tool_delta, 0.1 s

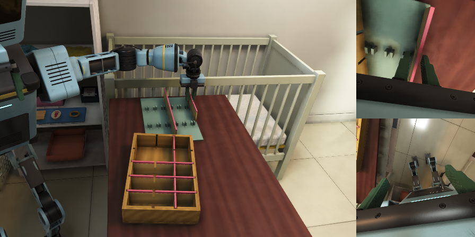R -393 367 534, 0 100 0, -75 0 -66, 110. L 112 715 1183, 0 100 -1, 98 0 18, 22. Base. Camera 772, 4 58 81, 100 -7 0

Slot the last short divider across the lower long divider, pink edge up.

R500500500 L500500500499499500478 B500500500
